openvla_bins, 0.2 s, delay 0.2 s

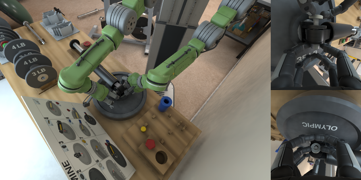R -120 34 677, 42 28 86, -71 -50 50, 0, tips 18 -9 130, 18 4 130, -18 19 131, -18 -20 131. L -48 -33 706, -52 2 86, -50 -82 -28, 19, tips 18 16 146, 18 -19 146, -18 -3 146, -18 6 146. Base. Camera 653, 7 -53 -84

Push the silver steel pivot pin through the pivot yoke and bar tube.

130 127 129 128 128 128 0 128 128 128 128 128 128 128 128 128 128 128 128 128 128 128 128 128 128 8 128 128 128 128 128 128 128 128 128 128 128 128 128 128 128
